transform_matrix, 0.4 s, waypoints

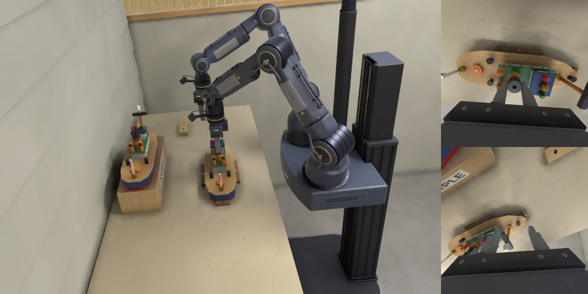R 463 -241 197, 0 0 -100, -36 -93 0, 60. L 427 -57 136, 1 -1 -100, 0 -100 1, 28. Base. Camera 422 1259 914, 0 -86 -51, -100 5 -8
right matrix: 0.932 -0.364 -0.003 0.463 -0.364 -0.932 0.004 -0.241 -0.004 -0.002 -1.000 0.197; gripper: 0.060
left matrix: 1.000 -0.002 0.014 0.427 -0.002 -1.000 -0.006 -0.057 0.014 0.006 -1.000 0.136; gripper: 0.028
base: 0.000 0.000 0.000

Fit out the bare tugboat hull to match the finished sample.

right matrix: 0.932 -0.364 -0.003 0.463 -0.364 -0.932 0.003 -0.241 -0.004 -0.002 -1.000 0.197
left matrix: 1.000 -0.002 0.015 0.427 -0.002 -1.000 -0.006 -0.057 0.015 0.006 -1.000 0.135; gripper: 0.046
